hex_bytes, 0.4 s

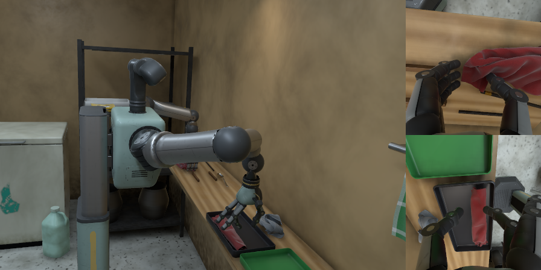R 194 583 1132, 0 100 0, -95 0 -31, 36, tips 0 -28 145, 23 100 132, 0 26 147, -23 102 129. L -37 665 1985, 1 100 0, -30 0 95, 49, tips 0 34 145, 23 -32 147, 0 -32 146, -23 -33 146. Base. Camera 691, 1 23 97, 100 -6 0

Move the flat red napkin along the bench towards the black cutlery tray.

800800800800800800B638008008008008008008008008008008008007FF7FA84F8008008009AE800800800800800800800800800800800800800800800
